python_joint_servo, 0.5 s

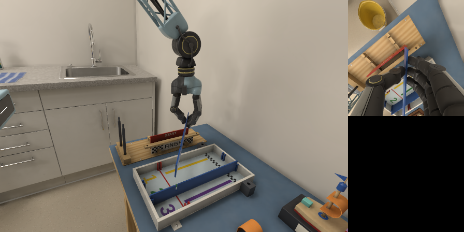R joints -24 39 -24 103 20 37 26, 745 60 917, 10 -4 -99, 80 -59 10, 0, tips 0 -12 175, 30 9 178, 0 9 178, -30 10 178. Torso joints 498. Camera 413 -474 1217, 41 81 -42, 90 -43 6
arm.servo_j([-0.426, 0.674, -0.426, 1.802, 0.352, 0.646, 0.451])
arm.gripper.move(0.000)
arm.move_thumb(0.000, -0.012, 0.175)
arm.move_index(0.030, 0.009, 0.178)
arm.move_middle(0.000, 0.009, 0.178)
arm.move_ring(-0.030, 0.010, 0.178)
torso.move(0.498)

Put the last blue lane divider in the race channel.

arm.servo_j([-0.373, 0.840, -0.631, 1.655, 0.525, 0.761, 1.011])
arm.move_thumb(0.000, 0.011, 0.163)
arm.move_index(0.030, -0.004, 0.172)
arm.move_middle(0.000, -0.004, 0.172)
arm.move_ring(-0.030, -0.002, 0.173)
